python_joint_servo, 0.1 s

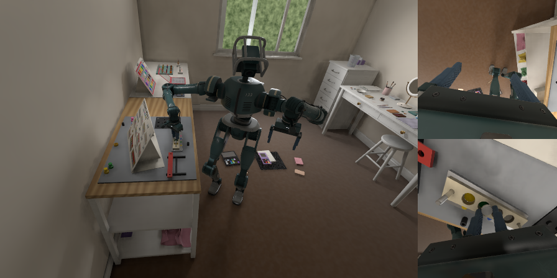R joints 64 73 -70 115 -95 92 57, 371 -334 62, -10 1 -100, -27 -96 2, 24. L joints 109 52 -81 83 100 -115 34, 479 328 318, 0 0 -100, 0 -100 0, 110. Torso joints 331. Base. Camera 1379 285 906, -76 -28 -59, -40 92 7
right.servo_j([1.110, 1.267, -1.228, 2.005, -1.661, 1.604, 0.995])
right.gripper.move(0.024)
left.servo_j([1.904, 0.912, -1.414, 1.451, 1.738, -2.009, 0.593])
left.gripper.move(0.110)
torso.move(0.331)
base.move(0.000, 0.000, 0.000)

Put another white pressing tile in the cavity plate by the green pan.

right.servo_j([1.107, 1.245, -1.236, 1.983, -1.656, 1.594, 0.981])
right.gripper.move(0.020)
